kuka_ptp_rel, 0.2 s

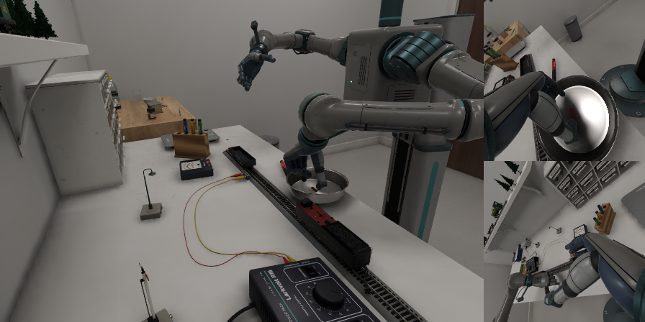R joints 115 66 72 123 123 37 -116, 454 3 282, -31 93 -20, 85 17 -50, 93, tips 15 -10 122, 21 103 119, 4 105 123, -13 105 119, -28 101 98. L joints 138 110 35 123 75 91 101, 349 300 29, -14 5 -99, -31 95 9, 35, tips 15 -10 114, 16 -83 122, 6 -36 87, -9 -31 78, -18 -32 70. Torso joints 702. Camera 523 945 364, 0 -92 -38, -100 3 -5

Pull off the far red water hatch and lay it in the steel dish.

R: PTP_REL {A1 0.12, A2 0.21, A3 -0.02, A4 0.26, A5 -0.09, A6 -0.01, A7 0.10}
L: PTP_REL {A1 -0.09, A2 0.29, A3 2.01, A4 0.74, A5 -0.17, A6 1.96, A7 0.10}
L: GRIP(6.2)
L: SET_thumb({thumb_x 1.3, thumb_y -19.0, thumb_z -3.8})
L: SET_index({index_x 2.2, index_y 23.2, index_z -4.4})
L: SET_middle({middle_x -0.3, middle_y 1.5, middle_z -3.9})
L: SET_ring({ring_x 0.1, ring_y 0.9, ring_z -3.4})
L: SET_little({little_x 0.4, little_y 1.1, little_z -4.3})
